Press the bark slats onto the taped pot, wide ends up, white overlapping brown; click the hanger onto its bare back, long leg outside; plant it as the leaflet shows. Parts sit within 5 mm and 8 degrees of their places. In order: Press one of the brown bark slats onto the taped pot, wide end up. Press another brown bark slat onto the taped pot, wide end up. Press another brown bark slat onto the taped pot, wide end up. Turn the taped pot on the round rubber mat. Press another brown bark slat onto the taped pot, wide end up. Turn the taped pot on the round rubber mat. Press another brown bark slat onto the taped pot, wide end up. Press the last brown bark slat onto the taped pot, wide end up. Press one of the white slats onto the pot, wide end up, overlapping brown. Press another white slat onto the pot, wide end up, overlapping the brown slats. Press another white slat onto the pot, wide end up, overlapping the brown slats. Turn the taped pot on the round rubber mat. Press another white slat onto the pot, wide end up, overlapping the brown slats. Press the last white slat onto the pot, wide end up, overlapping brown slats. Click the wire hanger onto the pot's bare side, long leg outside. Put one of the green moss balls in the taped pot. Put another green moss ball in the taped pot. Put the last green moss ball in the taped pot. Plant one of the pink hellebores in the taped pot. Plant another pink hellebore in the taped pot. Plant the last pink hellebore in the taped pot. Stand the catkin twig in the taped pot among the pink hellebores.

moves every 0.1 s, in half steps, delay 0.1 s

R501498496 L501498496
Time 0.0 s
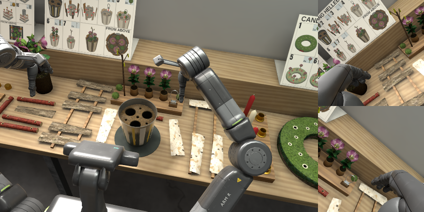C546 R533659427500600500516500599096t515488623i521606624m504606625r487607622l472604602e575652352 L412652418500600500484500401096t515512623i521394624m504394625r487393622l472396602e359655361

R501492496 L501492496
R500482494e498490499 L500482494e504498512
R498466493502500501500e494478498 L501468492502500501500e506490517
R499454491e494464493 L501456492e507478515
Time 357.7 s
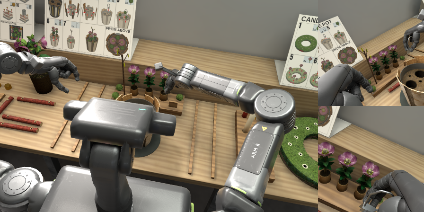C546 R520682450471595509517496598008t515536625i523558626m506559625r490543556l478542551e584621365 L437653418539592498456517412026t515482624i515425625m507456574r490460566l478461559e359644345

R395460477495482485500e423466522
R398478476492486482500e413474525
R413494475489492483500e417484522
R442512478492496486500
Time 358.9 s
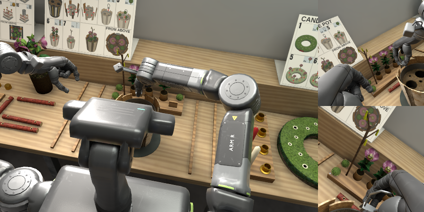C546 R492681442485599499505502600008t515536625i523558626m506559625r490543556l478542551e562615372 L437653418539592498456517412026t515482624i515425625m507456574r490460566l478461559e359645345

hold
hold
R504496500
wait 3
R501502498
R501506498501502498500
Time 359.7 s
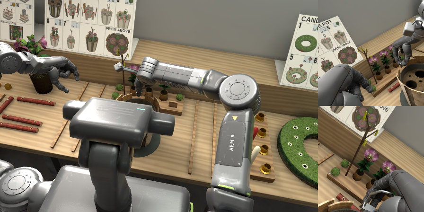C546 R493681442485599499505502600008t515536625i523558626m506559625r490543556l478542551e562615372 L437653418539592498456517412026t515482624i515425625m507456574r490460566l478461559e359645345

R503510499
R503512497502502501500
R502516494
R500516494500502500500
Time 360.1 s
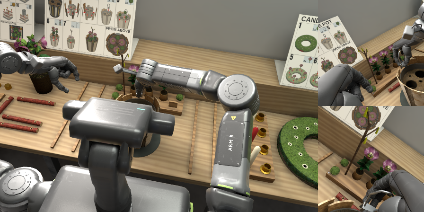C546 R493683442485599500506501600008t515536625i523558626m506559625r490543556l478542551e562616372 L437653418539592498456517412026t515482624i515425625m507456574r490460566l478461559e359645345

R502516494
R502514494
R502514494
R501512496
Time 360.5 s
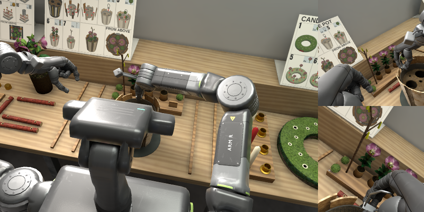C546 R493687442485599500507501600008t515536625i523558626m506559625r490543556l478542551e561617373 L437653418539592498456517412026t515482624i515425625m507456574r490460566l478461559e359645345

R501510496
R501506496
hold
hold
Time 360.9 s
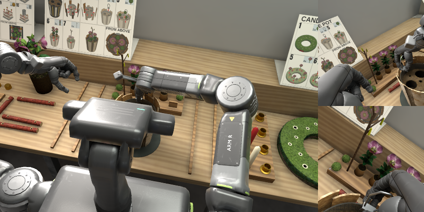C546 R493689441485599500507501600007t515536625i523558625m506559625r490543556l478542551e561618373 L437653418539592498456517412026t515482624i515425625m507456574r490460566l478461559e359645345

R503502499t503523491i499490496m500490495
R503506499t504530486i498486494m499486493
R501510496t504531485
R501516496t504531485i497486494m499486493e492504503
R501522498e492506503
R503526499e490506505
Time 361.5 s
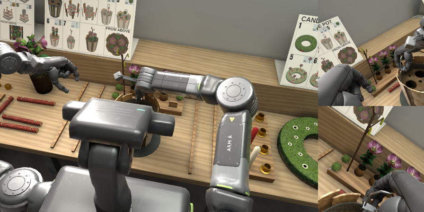C546 R493690441485599500507501600006t515536624i524558625m505558625r490543556l478542551e561618373 L437653418539592498456517412026t515482624i515425625m507456574r490460566l478461559e359645345

R503528497e493512506
R503528497
hold
hold
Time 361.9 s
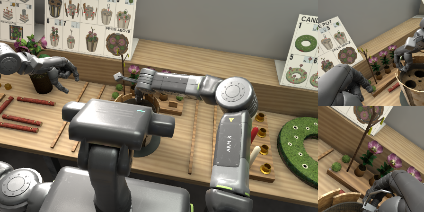C546 R493690441485599501507500600006t515536624i524557625m505558624r490543556l478542551e561618373 L437653418539592498456517412026t515482624i515425625m507456574r490460566l478461559e359645345

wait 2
R503522497
R503518497
R503510497
R503502499
R503498499
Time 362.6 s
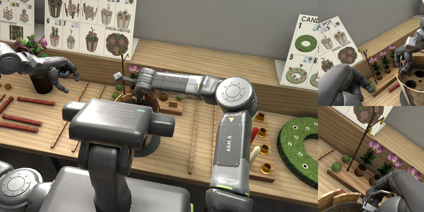C546 R493690441485599501507500600006t515536624i524557625m505558624r490543556l478542551e561618373 L436653418539592498456517412026t515482624i515425625m507456574r490460566l478461559e359645345

R501494498
R501494496
hold
hold
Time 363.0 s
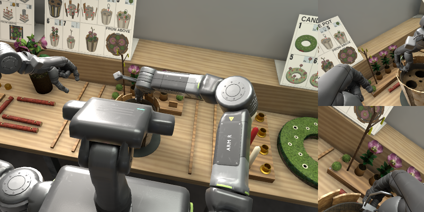C546 R493690441485599500507501600006t515536624i524557625m505558625r490543556l478542551e561618373 L437653419539592498456517412026t515482624i515425625m507456574r490460566l478461559e359645345

hold
Rt502516495i498492498m500492497 L507504505504506501500i500499500
Rt500499500i500499500m500499500 L511514517509514505500
R503496499i500501500m500501500 L517530534518524509500
Rt500499499i500501499m500501499 L523542547526534510500
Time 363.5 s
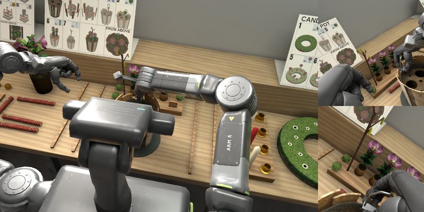C546 R493690441485599500507501600008t515535624i524558626m506559625r490543556l478542551e561618373 L437654420537593499452518414026t515482624i515424625m507456574r490460566l478461559e359645347

Rt500499499i500502499m500502499 L525552557532542512500
Rt500498500i500503500m500503500 L528556562536546514500
R501492496t500492500i500508500m500508500r500499504l500499503 L529558565537548514500
R501484496i500506500m500506500 L530556563539548515500
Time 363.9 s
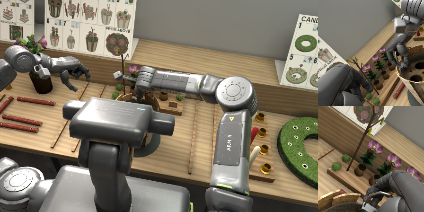C546 R493689441485599500507501600013t515533624i524560625m506561625r490543556l478542551e561618373 L442664432531595508429528435026t515482624i515424625m507456574r490460566l478461559e363649355

R501468496t500495500r500498507l501498506 L528556560539546515500
R501452496 L527558557541546516500
R503434497r500500503l500500503e499468487 L529560558540546518500
R507420494r500500502l500500502 L529560558539546517500
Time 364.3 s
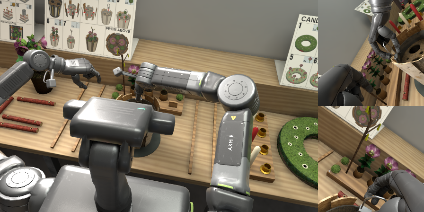C546 R493684441485599500507501600025t515526624i524566625m506567625r490541562l479539557e562615372 L447677446526593524410533471026t515482624i515424625m507456574r490460566l478461559e371656366

R519418484502498501500i500501500r500500502l500500502 L531564559539546517500
R536426469505496504500 L534566558540546518500
R557442451505494508500 L538570557540546518500
R575456437506492511500r500499501e600476444 L540570558540546519500
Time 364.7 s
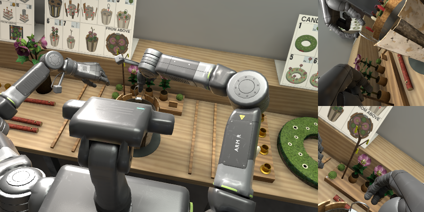C546 R496669439484599501505500600026t515526624i524567625m506567625r490541565l478539559e567608367 L453690459526588540403525509026t515482624i515424625m507456574r490460566l478461559e383664377

R588468426506490511500e614486432 L538572557536542518500
R594472422508488512500e615498422 L536562552534538517500
R594476422508488512500e616514414 L526548540525528514500
R592476422508490512500e610526407 L516530525518520509500
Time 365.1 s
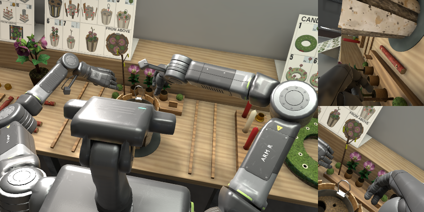C546 R512661425477597505499494600026t515526624i524567625m506567625r490540566l478539559e589605354 L460704471530580552409507541026t515482624i515424625m507456574r490460566l478461559e400669387

R590476421508490512500e604536401 L506512511
R590476421506488511500e596546393 L504502501
R583478429507488509500e583552395
R575482439505490508500e564554405
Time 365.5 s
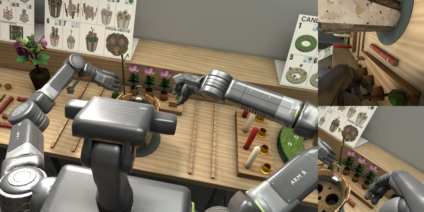C546 R530656410468594510493487599026t515526624i524567625m506567625r490540566l478540559e611611333 L463708475532577556413500550026t515482624i515424625m507456574r490460566l478461559e406669389

R556486455503494508500
R536490469502496505500
R517494483
hold
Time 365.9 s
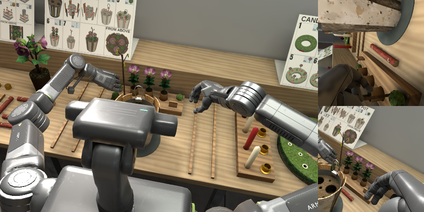C546 R542654401463592511489483598026t515526624i524567625m506567625r490540566l478540559e621620318 L463708475532577556413500549026t515482624i515424625m507456574r490460566l478461559e406669390

hold
hold
hold
L499498497
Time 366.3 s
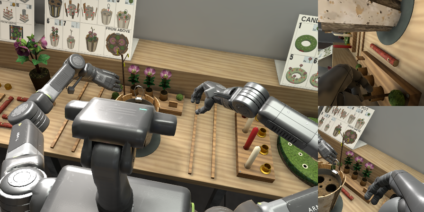C546 R543653400463592511488483598026t515526624i524567625m506567625r490540566l478540559e621621317 L463708475532577556413500549026t515482624i515424625m507456574r490460566l478461559e406669390

hold
R496498499 L498500499
hold
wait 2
L501504498t500499500i500501500
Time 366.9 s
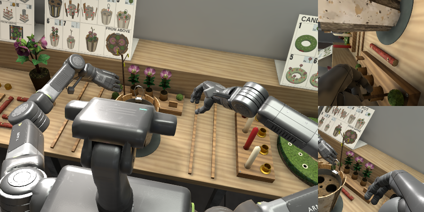C546 R542653400463592511488483598026t515526624i524567625m506567625r490540566l478540559e621621317 L463709475532577556413500549026t515482624i515424625m507456574r490460566l478461559e407669390

L499510497
R499498497 L498522499
L498530499
L500536500
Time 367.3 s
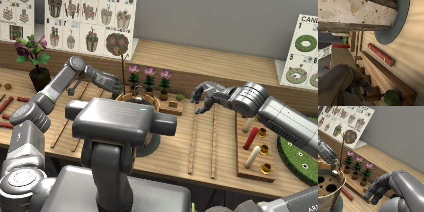C546 R542653400463592511488483598026t515526624i524567625m506567625r490540566l478540559e621621317 L463712475532577556413500549025t515481624i515425625m507456574r490460566l478461559e407670390

L498534499
L498528499
L499522497
L499514497
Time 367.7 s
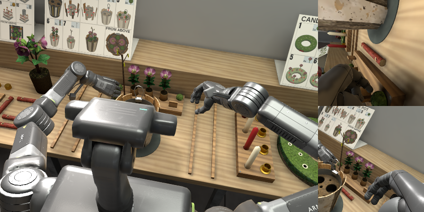C546 R542654400463592511488483598026t515526624i524567625m506567625r490540566l478540559e621621317 L462719475532577556413500549025t515481624i515425625m507456574r490460566l478461559e410673389

L499508497
hold
hold
Lt500498500i500503500
Lt500492500i500509500
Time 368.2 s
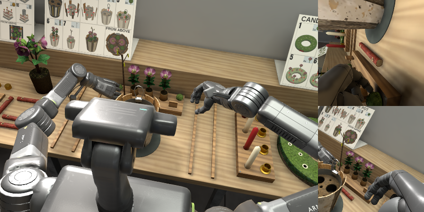C546 R542653400463592511488483598026t515526624i524567625m506567625r490540566l478540559e621621317 L462721475532577556413500549025t515481624i515425625m507456574r490460566l478461559e410674389

Lt500489500i500512500
Lt500489500i501512500
Lt500500499i500502499
Lt500496499i501506498m500500499r500500499l501500499
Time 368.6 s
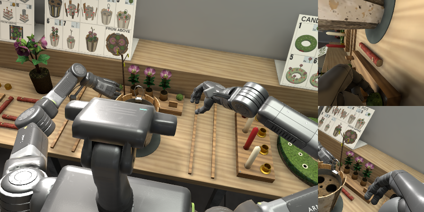C546 R542653400463592511488483598026t515526624i524567625m506567625r490540566l478540559e621621317 L462721475532577556413500549016t515475625i515432627m507456574r490460566l478461559e410674389

Lt501492498i502509497m500500497r500500497l501500497
L498494499i501509498
L498486499t501490498i501510498m500500497r500500497
L499476497m500500497r500500497l501500498
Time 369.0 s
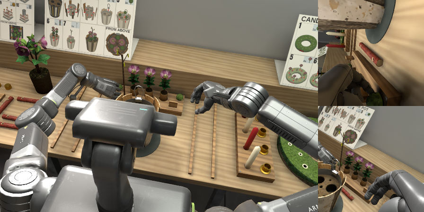C546 R542654400463592511488483598026t515526624i524567625m506567625r490540566l478540559e621621317 L463720475532577556413500549016t515476624i515432625m507456571r490460563l479461557e410674389

L499468497t500491498m500500497l501500498
L499458497m500500497r500500497l500500498e489478502
L501452498m500500497r500500497l500500498e488474504
L501458498
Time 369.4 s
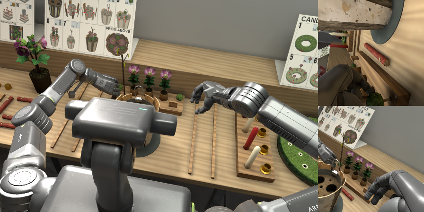C546 R542653400463592511488483598026t515526624i524567625m506567625r490540566l478540559e621621317 L462714475532577556413500549016t515476624i515432626m507456568r490460560l479460555e408672389

R499500497 L499472497m500500497r500499497l500499498
L498482499
hold
Lt501491498m500499498r499499499l500499499
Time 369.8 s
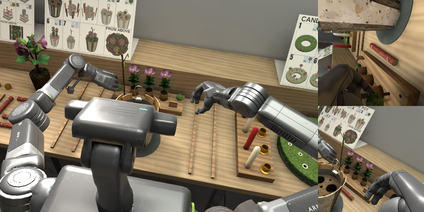C546 R542654400463592511488483598026t515526624i524567625m506567625r490540566l478540559e621621317 L462709475532577556413500549016t515476624i515432626m507456565r491459557l479460552e407668390

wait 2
L500488489501500498500r500498499l500499499
L500474478500500496500
L496452464499498491500
L497432452500496489500
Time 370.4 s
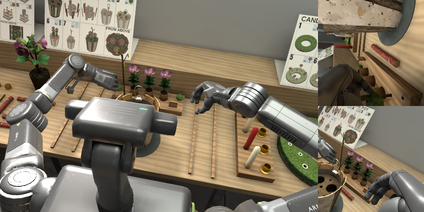C546 R542654400463592511488483598026t515526624i524567625m506567625r490540566l478540559e621621317 L463707474533576556413501549017t515476624i515433626m507455563r490457556l478458551e404669389

L498418439501494492500
L500410432500492496500
L504406427499490504500e436460467
L510406424498488510500
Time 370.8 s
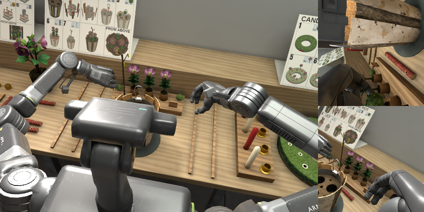C546 R542653400463592511488483598026t515526624i524567625m506567625r490540566l478540559e621621317 L462692463534574557411505546017t515476624i515433626m507455563r490457556l478458551e391667382

L519412422501484513500
L531420420501480515500
L547432417502478511500
L561448418503476508500
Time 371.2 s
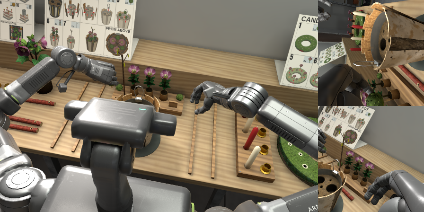C546 R542654400463592511488483598026t515526624i524567625m506567625r490540566l478540559e621621317 L465674448521576561407497535017t515476624i515433626m507455563r490457556l478458551e382657378

L576468424503476499500
L586484432503476493500
L584504448502478488500
L576518465503482486500e536510524
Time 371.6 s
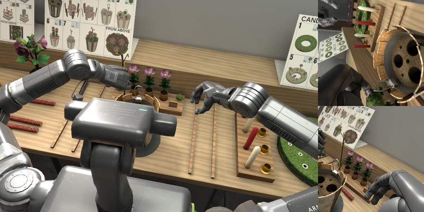C546 R542654400463592511488483598026t515526624i524567625m506567625r490540566l478540559e621621317 L479667433509575565402495519017t515476624i515433626m507455563r490457556l478458551e384652380

L554534488501488487500
L533546504501492492500
L515556516
L505554521
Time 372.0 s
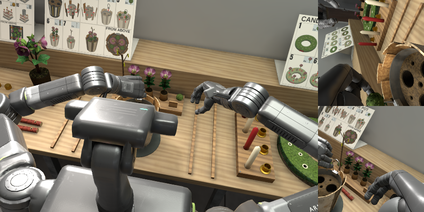C546 R542654400463592511488483598026t515526624i524567625m506567625r490540566l478540559e621620317 L491673429508574567400503509017t515476624i515433626m507455563r490457556l478458551e391656384

L499548519
L498540512
L498528506
L499518504
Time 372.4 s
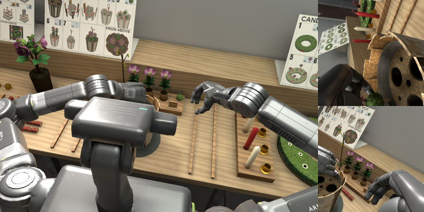C546 R542654400463592511488483598026t515526624i524567625m506567625r490540566l478540559e621620317 L492684433508574567400503509017t515476624i515433626m507455563r490457556l478458551e391661383

hold
hold
hold
L499500497
L498504499
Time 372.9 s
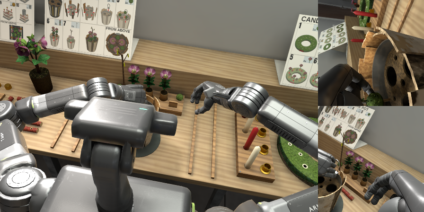C546 R542654400463592511488483598026t515526624i524567625m506567625r490540566l478540559e621620317 L492686434508573567400503509017t515476624i515433626m507455563r490457556l478458551e391663383

L498510499501498498500
L497512501
L498516499
L498518499
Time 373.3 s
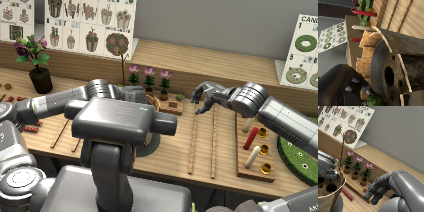C546 R542654400463592511488483598026t515526624i524567625m506567625r490540566l478540559e621620317 L492688434508573568400504508017t515476624i515433626m507455563r490457556l478458551e391664383

L500520500
L500518500
L499514497
L499508497
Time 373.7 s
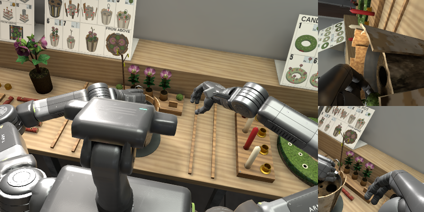C546 R542654400463592511488483598026t515526624i524567625m506567625r490540566l478540559e621620317 L492692434508573568400504508017t515476624i515433626m507455563r490457556l478458551e391666382

hold
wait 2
Rt500499500i499502501m501500500
Rt500491502i498511503m500493496 L498498499
Rt500478502i497525502m499479478
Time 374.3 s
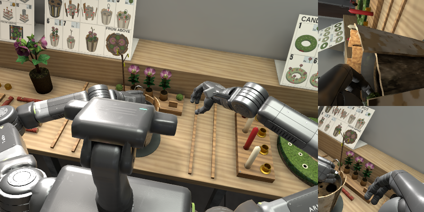C546 R542654400463592511488483598026t515526624i524568625m506567625r490540566l478540559e621620317 L492693434508573568400504508017t515476624i515433626m507455563r490457556l478458551e391667382

Rt500469500i494529499m499477462
Rt500470497i493527496m500486458
Ri497516497m500497473
Ri497507498m501499490
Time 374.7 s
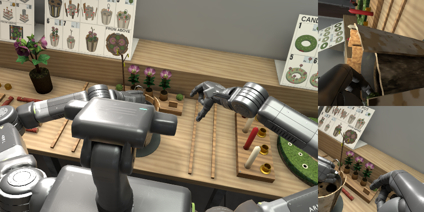C546 R542654400463592511488483598059t515497625i518599626m505543588r490540566l478540559e621620317 L492693434508573568400504508017t515476624i515433626m507455563r490457556l478458551e391667382

Rm501500495
Rm501500497
R499502504500502500500t500505501i499495501 Lt500496499i501505499
R499510515499506502500t501511501i500489501 Lt499500500i500501500
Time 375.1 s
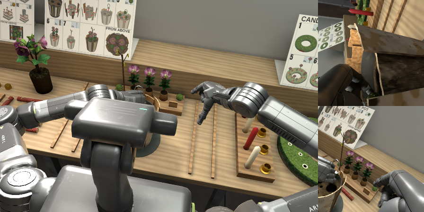C546 R542654400463592511488483598071t515488623i515605624m506544575r490540566l478540559e621620317 L492693434508573568400504508017t515476624i515433626m507455563r490457556l478458551e391667382

R499522532499510504500t501512501i500489501 Lt500501500i500499500
R497536552499516504500t500513500i500488500 Lt500501500i500498500
R497550570498524506500t500512500i500487500 L500496500t500502500i500498500
R497560582496528505500t500513500i500487500 L500492500t500503500i500497500
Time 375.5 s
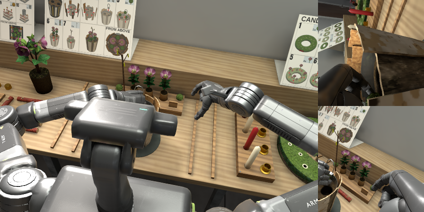C546 R542658406462591513495484599052t515501624i515592625m506544574r490540566l478540559e620620322 L492693434508573568400504508019t515477624i515431626m507455563r490457556l478458551e391667382

R496564588497530507500t500513500i500488500e468502573 L498484499t500502500m500500501
R497564593497532507500m500500499r500500499 L499472497t500501500i500498500m500501505r500501502l500500503
R497564591497532507500t500499500i500499500m500499500r500501500 L499454497t500499500m500502507r500502506l501502505
R497564591497532507500t500502500i500498500m500499500r500500501 L499438497498500499500m500502508r500502504l501503506e500462511
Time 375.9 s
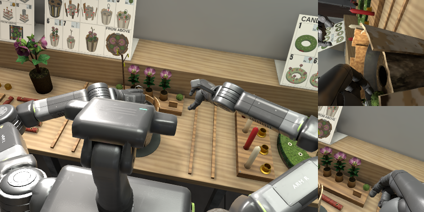C546 R542671424460590518516487598030t515516624i515577625m506544574r490540566l478540559e613621336 L492691435508573568400504508023t515479624i515428626m507455564r490457556l478458551e391666382

R497566591498532506500t501507499i501491499m500500499r500500499 L491426495495498496500m499500506r500502506l500501503
R497564591498532506500t501520497i502479496m500500497r500500497l501500498e447534576 L479418488489492494500m499499504r500501505l500500502
R497562591498532506500t500501500i500499500m500501500r499500500l500499500e443534572 L460418481483486489500m500500502l500500502
R497562591497534507500i499508501r500500501e437538570 L440420473475480482500m500500502
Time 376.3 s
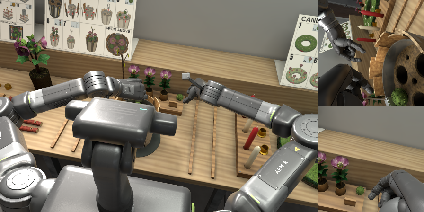C546 R541684443461589524537492593018t516523624i516568624m506543573r490540565l479540559e604627352 L490677434509575565400506506021t515479624i515427626m506457573r490460563l478460557e390658383

R497564591497534507500m500500502r500500502e432544566 L422430468466474476500r500500501
R497562591499532508500e423550567 L412434467461468474500r500500501l500500501
R498562585498530506500 L410448468460466476500
R498554578498528506500 L408452471461466474500
